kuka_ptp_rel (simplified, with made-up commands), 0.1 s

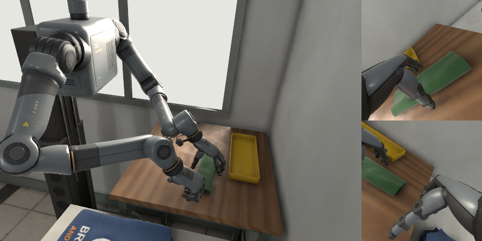R joints -6 50 -24 117 21 -56 51, 494 -282 55, -3 15 -99, 99 -13 -5, 49, tips 49 -32 109, 23 33 95, 6 35 92, -12 32 90. L joints 35 10 -66 78 0 -66 69, 551 -97 23, 2 0 -100, -99 16 -2, 96, tips 17 10 123, 29 -101 125, 6 -104 125, -18 -104 121. Torso joints 810. Base. Camera 495 -880 651, -7 88 -47, 99 10 5

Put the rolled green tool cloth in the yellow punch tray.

R: GRIP(49.0)
L: PTP_REL {A1 -0.07, A2 -0.07, A3 -0.12, A4 -0.55, A5 -0.05, A6 0.80, A7 -0.01}
